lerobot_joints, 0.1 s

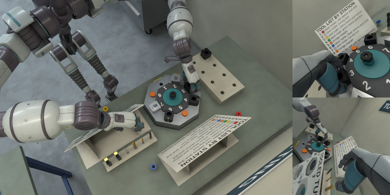R joints 135 55 -108 109 98 -47 3, 716 -157 291, 1 0 -100, 64 77 1, 46, tips 21 25 153, 34 91 155, 9 91 155. L joints 81 64 -65 113 49 -58 39, 722 297 95, 4 3 -100, -97 23 -3, 44, tips 21 -25 153, 34 -89 155, 9 -90 155. Torso joints 454. Base. Camera 1031 -276 1164, -37 28 -89, 71 70 -7
{"right_j1.pos": 135.4, "right_j2.pos": 55.1, "right_j3.pos": -108.0, "right_j4.pos": 109.1, "right_j5.pos": 98.1, "right_j6.pos": -47.4, "right_j7.pos": 2.6, "right_grip.pos": 39, "right_thumb_x.pos": 20.8, "right_thumb_y.pos": 24.9, "right_thumb_z.pos": 153.0, "right_index_x.pos": 34.0, "right_index_y.pos": 91.1, "right_index_z.pos": 155.0, "right_middle_x.pos": 9.4, "right_middle_y.pos": 91.1, "right_middle_z.pos": 154.7, "left_j1.pos": 80.6, "left_j2.pos": 64.2, "left_j3.pos": -64.8, "left_j4.pos": 112.8, "left_j5.pos": 49.1, "left_j6.pos": -58.2, "left_j7.pos": 38.8, "left_grip.pos": 37, "left_thumb_x.pos": 21.0, "left_thumb_y.pos": -24.7, "left_thumb_z.pos": 153.3, "left_index_x.pos": 33.6, "left_index_y.pos": -89.2, "left_index_z.pos": 154.8, "left_middle_x.pos": 9.3, "left_middle_y.pos": -89.7, "left_middle_z.pos": 154.6, "t1.pos": 453.8, "forward.pos": 0.0, "left.pos": 0.0, "turn_left.pos": 0.0}

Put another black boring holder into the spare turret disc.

{"right_j1.pos": 135.4, "right_j2.pos": 55.1, "right_j3.pos": -108.0, "right_j4.pos": 109.2, "right_j5.pos": 98.1, "right_j6.pos": -47.4, "right_j7.pos": 2.6, "right_grip.pos": 39, "right_thumb_x.pos": 21.0, "right_thumb_y.pos": 24.5, "right_thumb_z.pos": 153.3, "right_index_x.pos": 33.9, "right_index_y.pos": 91.6, "right_index_z.pos": 155.2, "right_middle_x.pos": 9.5, "right_middle_y.pos": 91.2, "right_middle_z.pos": 154.7, "left_j1.pos": 80.4, "left_j2.pos": 64.2, "left_j3.pos": -64.7, "left_j4.pos": 113.0, "left_j5.pos": 48.6, "left_j6.pos": -58.5, "left_j7.pos": 39.5, "left_grip.pos": 31, "left_thumb_x.pos": 20.9, "left_thumb_y.pos": -27.1, "left_thumb_z.pos": 152.8, "left_index_x.pos": 33.6, "left_index_y.pos": -88.3, "left_index_z.pos": 154.3, "left_middle_x.pos": 9.7, "left_middle_y.pos": -88.3, "left_middle_z.pos": 154.1, "t1.pos": 453.8, "forward.pos": 0.1, "left.pos": 0.0, "turn_left.pos": 0.0}
